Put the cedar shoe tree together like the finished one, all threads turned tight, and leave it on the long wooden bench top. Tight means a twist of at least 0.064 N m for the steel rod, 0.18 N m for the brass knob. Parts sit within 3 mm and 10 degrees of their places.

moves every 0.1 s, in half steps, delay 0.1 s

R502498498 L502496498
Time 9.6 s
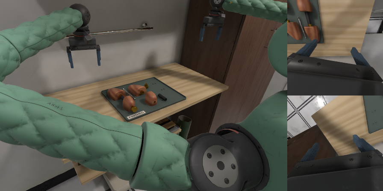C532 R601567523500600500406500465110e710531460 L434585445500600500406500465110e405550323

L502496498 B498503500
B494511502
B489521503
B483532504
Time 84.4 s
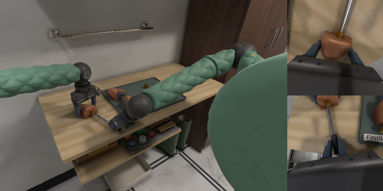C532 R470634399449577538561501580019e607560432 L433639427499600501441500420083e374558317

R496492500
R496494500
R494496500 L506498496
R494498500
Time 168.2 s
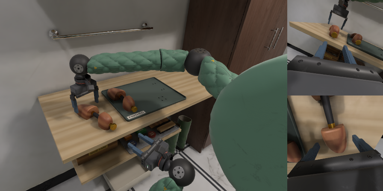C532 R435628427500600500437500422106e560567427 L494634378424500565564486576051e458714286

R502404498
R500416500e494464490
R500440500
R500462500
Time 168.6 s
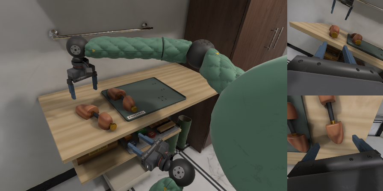C532 R435609427500600500437500422106e561558426 L494634378424500565564486576051e458714286

R502482498
hold
hold
hold
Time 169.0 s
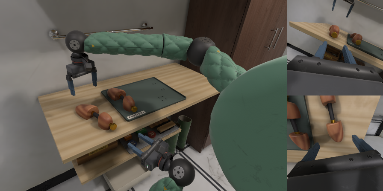C532 R435606427500600500437500422106e561555425 L494634378424500565564486576051e458714286

hold
hold
hold
hold
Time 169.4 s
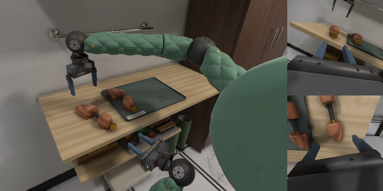C532 R435606427500600500437500422106e561555425 L494634378424500565564486576051e458714286

hold
hold
hold
hold
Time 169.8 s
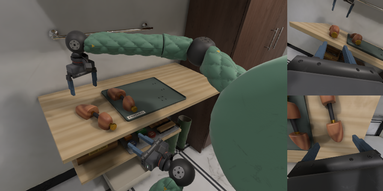C532 R435606427500600500437500422106e561555425 L494634378424500565564486576051e458714286

done
